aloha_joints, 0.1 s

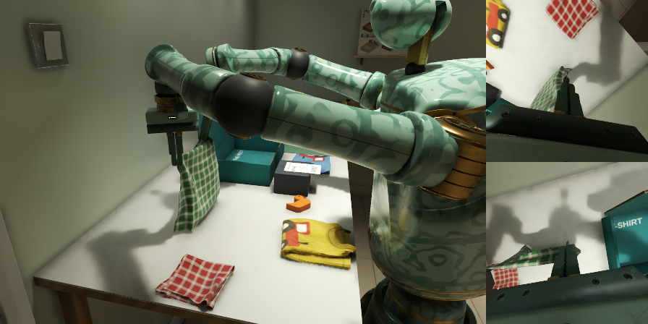R joints 121 18 -96 78 124 -103 92, 625 -76 998, 28 -1 -96, 1 -100 2, 2. L joints 119 18 -96 65 -115 117 123, 618 118 992, -1 -1 -100, 91 42 -1, 2. Torso joints 213. Base. Camera 284 767 1266, 24 -90 -37, -97 -26 0
[2.082, 0.309, -1.674, 1.127, -2.000, 2.039, 2.140, 0.02, 2.109, 0.310, -1.670, 1.369, 2.158, -1.801, 1.611, 0.02, 0.213, 0.000, 0.000, 0.000]

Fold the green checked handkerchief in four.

[2.081, 0.309, -1.675, 1.131, -2.001, 2.038, 2.145, 0.00, 2.109, 0.311, -1.671, 1.374, 2.157, -1.801, 1.613, 0.00, 0.213, 0.000, 0.000, 0.000]
